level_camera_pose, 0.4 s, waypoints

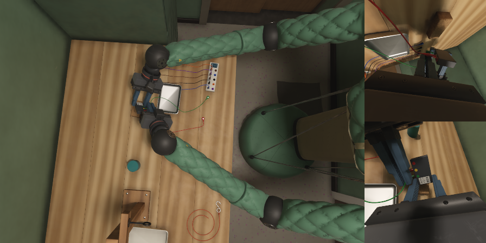R -175 931 186, -41 61 -67, -86 -52 5, 34. L -129 925 173, -32 62 71, -86 -50 6, 4. Camera 1014, 0 99 12, 100 0 0
R456733296459561433414448505034 L468731293468562571414450506004

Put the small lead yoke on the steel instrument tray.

R456733297459561432414448505024 L467731293468562571414450506000
